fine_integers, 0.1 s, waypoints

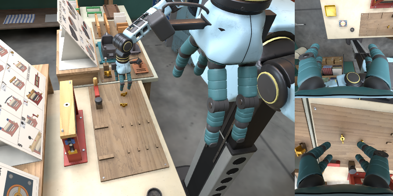R 296 -368 904, 0 0 -100, -15 99 0, 62, tips 19 -39 131, 19 39 131, -19 39 131, -19 -39 131. L 272 280 1418, 0 0 -100, 0 -100 0, 112, tips 19 66 131, 19 -66 131, -19 -66 131, -19 66 131. Base. Camera 418 487 1636, -21 -69 -69, -97 22 7
29600,-36821,90368,-2385,31323,19,6163,1853,-3878,13087,1857,3905,13105,-1857,3895,13118,-1857,-3898,13098,27171,28005,141829,31407,16,-32,11170,1856,6611,13104,1857,-6607,13105,-1857,-6607,13105,-1857,6614,13101,0,0,0

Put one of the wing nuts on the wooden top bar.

28839,-37534,87412,-3966,31163,14,6171,1854,-3952,13105,1857,3912,13103,-1857,3901,13116,-1857,-3965,13096,27152,28038,141827,31411,15,-16,11170,1856,6611,13104,1857,-6607,13105,-1857,-6607,13105,-1857,6614,13101,-28,-11,-1
